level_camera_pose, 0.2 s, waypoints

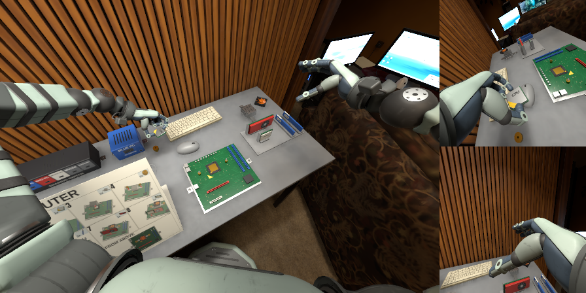R 205 254 381, -79 50 35, 19 -34 92, 81, tips 13 -10 103, 18 89 104, 3 90 105, -11 90 102. L -222 486 409, 26 93 -27, -70 -2 -72, 21, tips 14 -16 91, 15 -61 92, 6 -38 53, -9 -35 47. Base. Head 7 54. Camera 651, 0 81 58, 100 0 0
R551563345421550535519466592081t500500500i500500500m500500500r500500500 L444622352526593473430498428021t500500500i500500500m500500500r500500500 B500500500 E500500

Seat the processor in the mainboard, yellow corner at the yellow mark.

R551563345421550535519465592081 L451626358530593478442499418006t501492498i501508497
